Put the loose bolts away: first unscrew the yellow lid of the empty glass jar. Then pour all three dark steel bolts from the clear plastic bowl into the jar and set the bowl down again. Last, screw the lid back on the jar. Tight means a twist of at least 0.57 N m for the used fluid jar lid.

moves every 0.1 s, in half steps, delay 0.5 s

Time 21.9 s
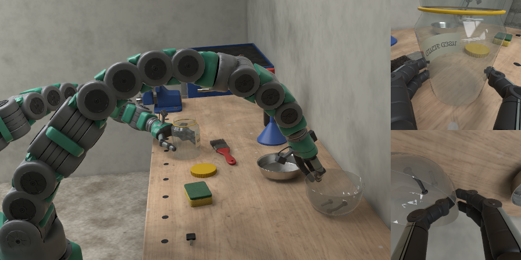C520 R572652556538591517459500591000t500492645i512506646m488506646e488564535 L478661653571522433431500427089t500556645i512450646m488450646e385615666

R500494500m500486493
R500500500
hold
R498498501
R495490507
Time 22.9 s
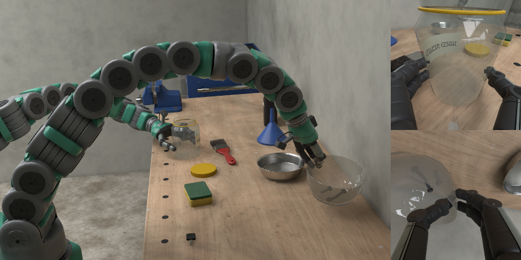C520 R572642556538591517459500591000t500492645i512506646m488506645e486559534 L478661653571522433431500427089t500556645i512450646m488450646e385615666

R415428590493504499500 L500498500
R410430597492504497500
R407440601492504497500 L500500500
R405454602492504497500
R403470603493504499500
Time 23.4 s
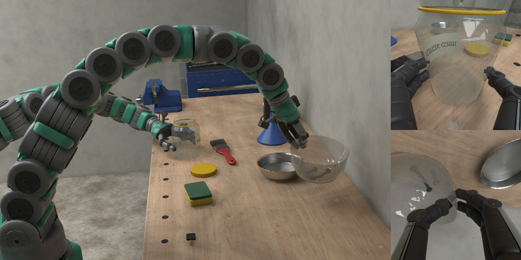C520 R561629568541590514461504592000t500492645i512506646m488506645e475552544 L478661653571522433431500427089t500556645i512450646m488450646e385615666

R405486602493504499500
R405496602493504499500e422520573
R404498600493502499500
R407498601496502500500
R405496602500502504500
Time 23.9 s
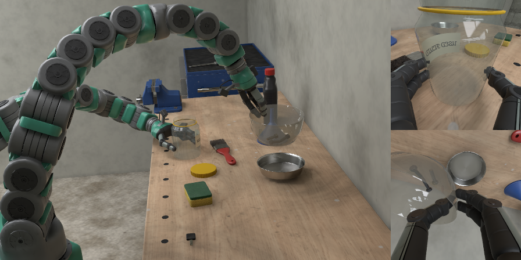C520 R535614596544589505465512593000t500492645i512506646m488506645e446543568 L478661653571522433431500427089t500556645i512450646m488450646e385615666

R408490598505502511500
R409484600511500517500
R410480597517500525500
R410476597521498530500
R414476593524498531500e536494500
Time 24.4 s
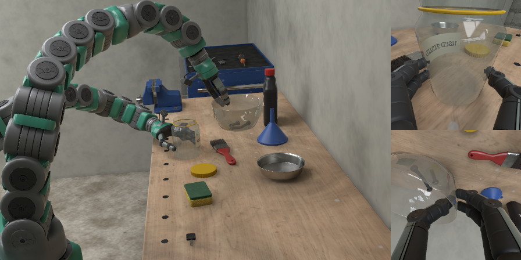C520 R512613620546589499468517593000t500492645i512506646m488506645e430547582 L478661653571522433431500427089t500556645i512450646m488450646e385615666

R416478592524498531500
R421478589525500532500
R422482587526500534500
R431480578527498533500
R445480569528498535500
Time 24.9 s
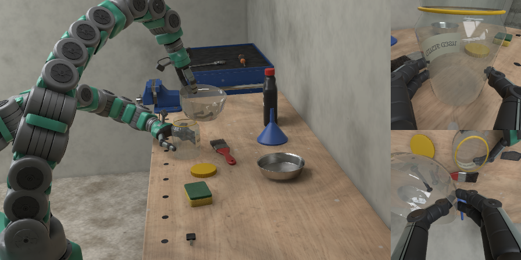C520 R484608648526596513466496594000t500492645i512506646m488506645e429546588 L478661653571522433431500427089t500556645i512450646m488450646e385615666

R463482551529500537500t500521488i500483491m500487494
R478484533532500538500
R496486515531500536500
R508490503526500532500
R510496497516502519500
